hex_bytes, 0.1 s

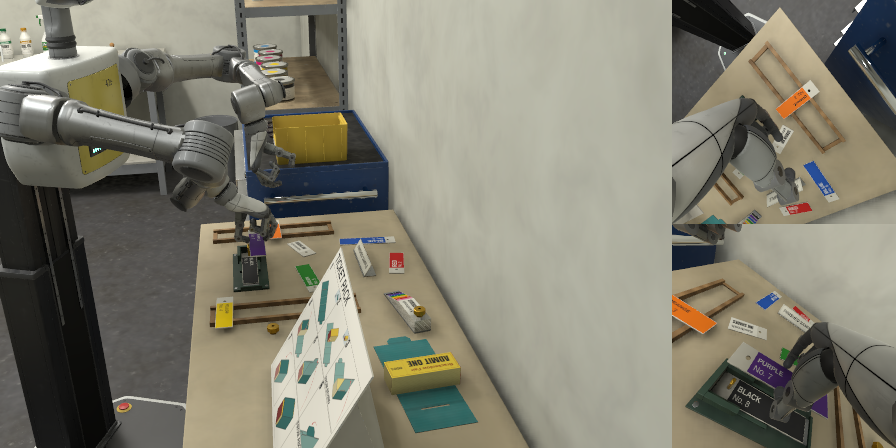R -225 773 1662, 2 100 4, 99 -2 14, 19, tips 16 26 122, 18 75 124, 7 49 68, -12 47 61. L -153 665 1859, 80 60 0, 60 -78 17, 28, tips 15 -20 122, 16 -81 124, 7 -47 80, -11 -43 71. Base. Camera 856, -1 40 92, 100 2 0

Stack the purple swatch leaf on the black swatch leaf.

8067E681A800800800F71800800800800800800800800800800800800800800800800800800BAF800800800800800800800800800800800800800800800
